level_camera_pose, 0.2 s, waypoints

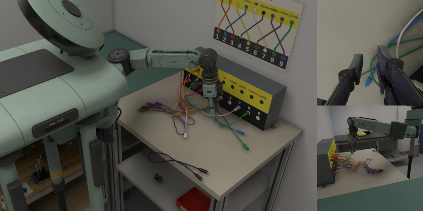R 265 908 1260, 19 98 -5, 30 -1 96, 21. Base. Camera 997, 2 58 82, 100 -3 0
R566727565519598495530499596021 B500500500

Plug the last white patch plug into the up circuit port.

R553727557509598485586500551021
